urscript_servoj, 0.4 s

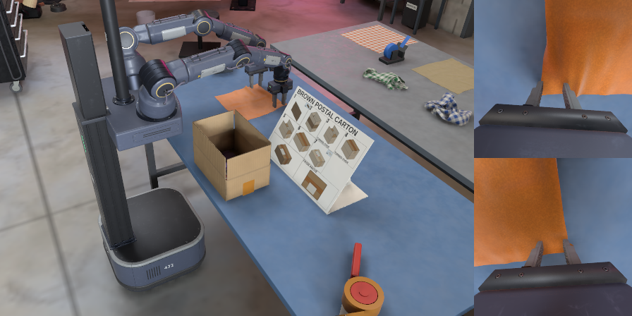R joints -4 88 7 29 -29 67 -73, 677 -94 14, 1 0 -100, 100 1 1, 40. L joints -10 88 -25 32 6 64 -84, 674 121 14, 0 0 -100, -100 0 0, 39. Torso joints 590. Base. Camera -367 -1591 1083, 38 69 -61, 88 -47 1
servoj([-0.0776, 1.5416, 0.1194, 0.5055, -0.5108, 1.1636, -1.2765]) # right
rq_move(163) # right
servoj([-0.1810, 1.5294, -0.4424, 0.5547, 0.1056, 1.1165, -1.4708]) # left
rq_move(164) # left
set_torso([0.590])
set_base([0.000, 0.000, 0.0000])

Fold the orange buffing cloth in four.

servoj([-0.0827, 1.5778, 0.1238, 0.4176, -0.5054, 1.2148, -1.3008]) # right
rq_move(143) # right
servoj([-0.1662, 1.5551, -0.4421, 0.4772, 0.1031, 1.1636, -1.4677]) # left
rq_move(148) # left
